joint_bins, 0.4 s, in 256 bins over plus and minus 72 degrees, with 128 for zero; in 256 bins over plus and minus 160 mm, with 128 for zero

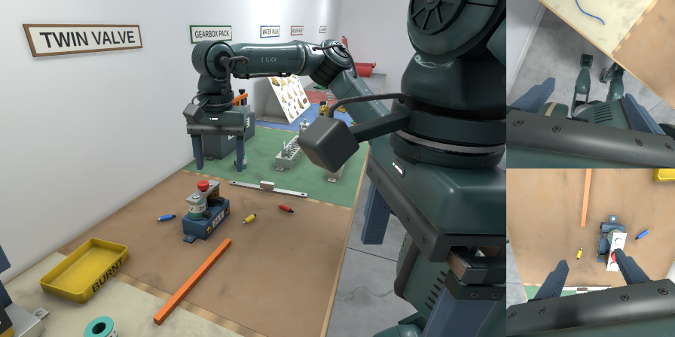R joints 143 36 -127 87 -50 93 -47, 461 -226 191, 0 -1 -100, 100 -9 0, 75. L joints 152 40 -98 113 -34 101 -105, 256 133 258, 0 0 -100, 0 -100 0, 110. Torso joints 250. Base. Camera 377 313 453, 2 -89 -45, -100 -3 0

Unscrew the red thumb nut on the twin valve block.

125 129 128 124 125 129 152 174 128 128 128 128 128 128 128 255 128 128 128 128
